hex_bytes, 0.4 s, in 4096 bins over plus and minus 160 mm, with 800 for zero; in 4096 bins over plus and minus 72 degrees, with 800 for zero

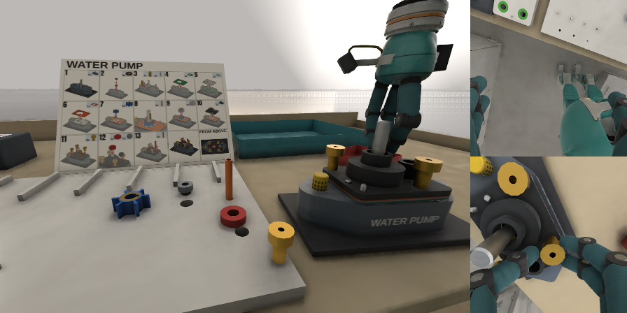R 234 77 301, 0 100 -1, 30 1 95, 22, tips 0 -19 145, 12 20 146, -12 20 146. L -355 -209 -18, 0 100 0, 88 0 48, 126, tips 0 75 145, 12 -74 147, -12 -74 147. Base. Head -29 18. Camera 188, 0 31 95, 100 0 0

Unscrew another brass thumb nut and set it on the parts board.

7FD8097F67FB7F2797F8A80083E7F48007D37F58007CE801800800800800800800000800800800800800800800800800800800800800800
